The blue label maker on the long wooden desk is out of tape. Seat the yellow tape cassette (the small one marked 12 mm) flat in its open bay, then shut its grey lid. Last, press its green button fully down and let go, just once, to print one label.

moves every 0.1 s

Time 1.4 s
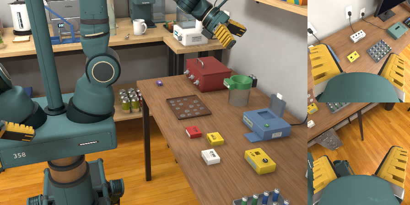C529 R422602380575565485481500402087e348506429 L564567472575554461452502412087e454499485

hold
L501506500
L503514501500500501500
L506527502501499502500
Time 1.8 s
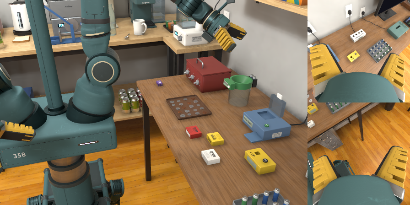C529 R421602380575565485481500402087e348506429 L564571472574555461452502412087e456499486

L508538503501499503500
L509547503501499504500
L510550503501499504500
L510551504502498504500
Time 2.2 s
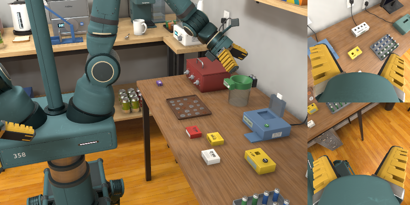C529 R421602380575565485481500402087e348506429 L568591474572559463454501411087e471501488

L509553505502498504500
L507553507501498504500
L504552509501498503500
L500548512501494504500
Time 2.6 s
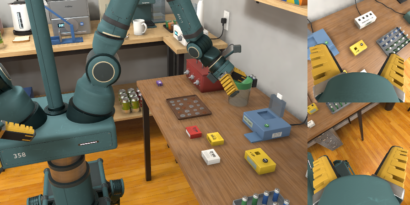C529 R422602380575565485481500402087e348506429 L571613477570564467457500410087e492508491

L496546515501488505500
L493542517501484505500
L489542520501482505500
L490536518501484504500
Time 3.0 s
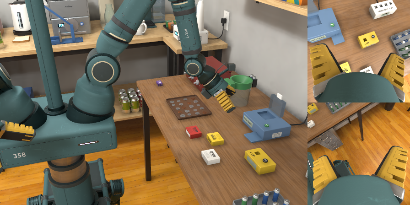C529 R422602380575565485481500402087e348506429 L568631484570569483478498402087e506516492

L492526514501488503500
L494519510501491502500
L494518510500492502500e515511487
L495518509500492502500e517512475
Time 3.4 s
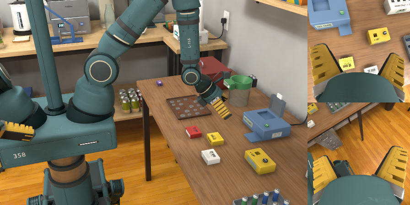C529 R421602380575565485481500402087e348506429 L565640489570571493492498400087e514521491

L496520509500492503500e520516465
L496524512501490503500e523522457
L496525512501489503500e523528452
L496528514501488503500e523536445
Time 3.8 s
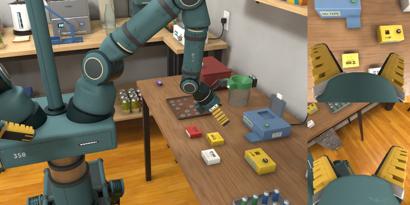C529 R422602380575565485481500402087e348506429 L563650494567575503506498400087e523530474

L496533516501486504500e523549436
L498533514501487503500e519553439
L499525510501489502500e511545454
L499516507501493501500e505529472
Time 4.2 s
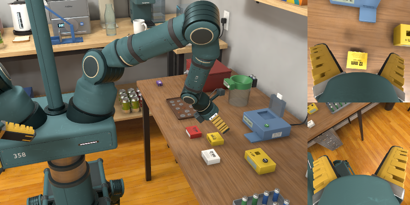C529 R422602380575565485481500402087e348506429 L562661499562577514522500403087e531549451

L499507504e502514488
Le500504496
hold
hold
hold
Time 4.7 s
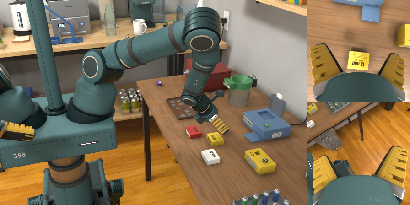C529 R422602380575565485481500402087e348506429 L562662500562577515523500403087e531553448

L498508498500500501483e501513489
L497517496e502529476
L497523495e500543466
L498524495e496549463
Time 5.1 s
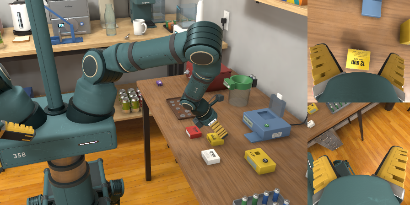C529 R422602380575565485481500402087e348506429 L561668498561578515523500403087e532563440

L498522497e493548466
L499517499e492542473
L499510500e495525486
L500503500500500500500e498509496
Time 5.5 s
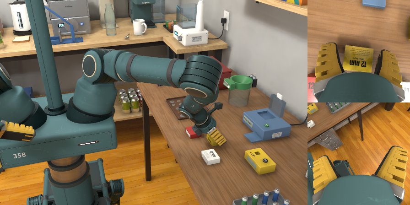C529 R422602380575565485481500402087e348506429 L561675498561578515523500403071e529579429

Le499501498
L500500500500500500464
hold
hold
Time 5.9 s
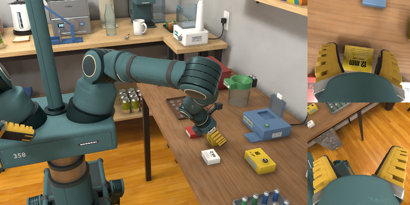C529 R422602380575565485481500402087e348506429 L561675497561578515523500403071e529580429

hold
hold
hold
hold
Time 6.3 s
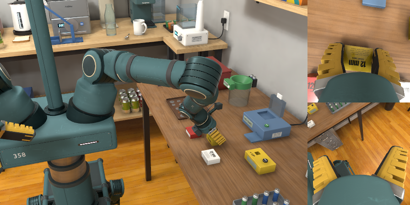C529 R421602380575565485481500402087e348506429 L561675498561578515523500403055e529579429

hold
L501492501
L502482501
L505469503500499500500
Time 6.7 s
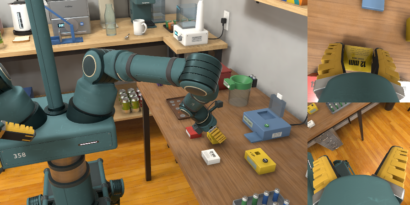C529 R422602380575565485481500402087e348506429 L561672498561578515523500403055e529576429

L510461506
L522465513500499500500
L534472519e505471524
L542485524500499500500e511488527
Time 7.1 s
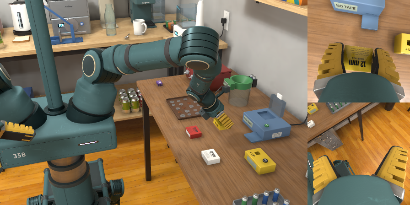C529 R421602380575565485481500402087e348506429 L570658503561578516525500403055e528560436

L547494526e516499529
L548500527500499500500e518506530
L546501526
L543501524500499499500
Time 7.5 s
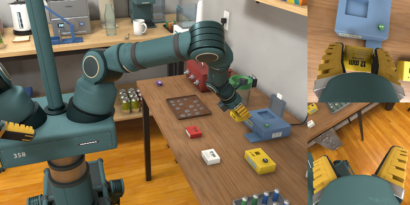C529 R422602380575565485481500402087e348506428 L589657514561578516526500403055e535561449

L540501522
L530501516500499500500
L520501511
L511500505
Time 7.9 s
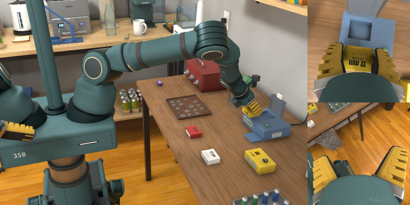C529 R422602380575565485481500402087e348506428 L603657522561578517527500404055e539564459

hold
L500500500
hold
hold
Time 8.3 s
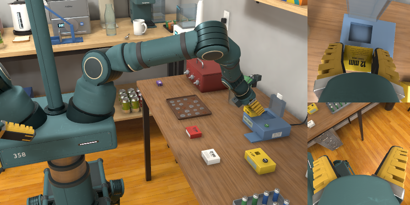C529 R422602380575565485481500402087e348506429 L604657522561578517527500404055e540564460

hold
L507501501
L515501503e504508506
L525501506
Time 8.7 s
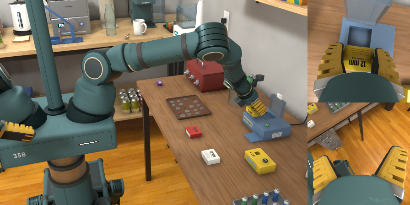C529 R421602380575565485481500402087e348506429 L608658523561578517527500404055e540565461

L531502508
L532502508
L528503506500501499500
L517508503
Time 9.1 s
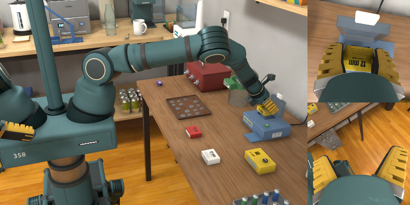C529 R422602380575565485481500402087e348506429 L620659526561577517526500404055e543570468

L508514501
L502514501500500500500
L500512500
L500509500
